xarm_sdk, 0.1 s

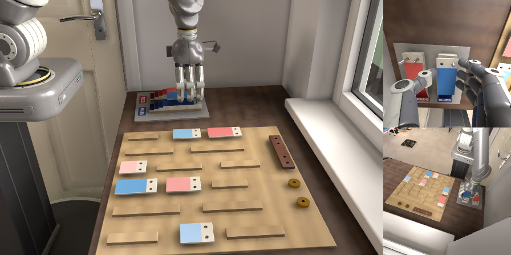R 488 180 71, 0 -1 -100, 13 -99 1, 46, tips 0 -36 176, 30 33 178, 0 34 178, -30 34 178. Camera 549 -877 548, -5 86 -50, 100 4 -2
arm.set_servo_cartesian([488.2, 179.9, 71.4, 179.7, -0.2, 7.4])
arm.set_gripper_position(258)
arm.move_thumb(0.0, -36.0, 175.6)
arm.move_index(30.3, 33.5, 178.2)
arm.move_middle(0.0, 33.6, 177.8)
arm.move_ring(-30.3, 33.6, 178.2)

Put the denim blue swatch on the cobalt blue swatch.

arm.set_servo_cartesian([487.7, 180.9, 65.2, 179.7, -0.2, 7.4])
arm.set_gripper_position(178)
arm.move_thumb(0.0, -32.5, 175.2)
arm.move_index(30.3, 31.4, 177.5)
arm.move_middle(0.0, 31.2, 177.4)
arm.move_ring(-30.3, 31.3, 177.9)
